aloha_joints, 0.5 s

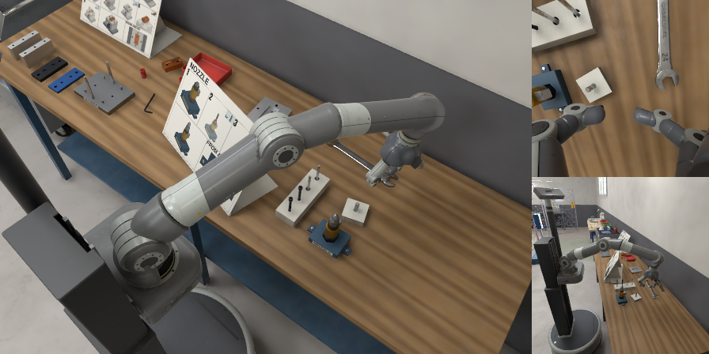R joints 21 57 -9 47 -21 102 -48, 704 -273 136, -10 11 -99, 97 -19 -12, 37, tips 0 -32 158, 30 124 157, 0 27 160, -30 125 157. Torso joints 755. Base. Camera -120 -546 1237, 43 39 -81, 68 -73 1
[0.360, 0.990, -0.156, 0.816, -0.371, 1.784, -0.842, 0.24, 0.000, -0.032, 0.158, 0.030, 0.124, 0.157, 0.000, 0.027, 0.160, -0.030, 0.125, 0.157, 0.755, 0.000, 0.000, 0.000]

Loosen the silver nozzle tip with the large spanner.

[0.196, 1.054, -0.130, 0.711, -0.372, 1.649, -0.759, 0.23, 0.000, -0.031, 0.157, 0.030, 0.124, 0.157, 0.000, 0.028, 0.161, -0.030, 0.124, 0.157, 0.755, 0.000, 0.000, 0.000]
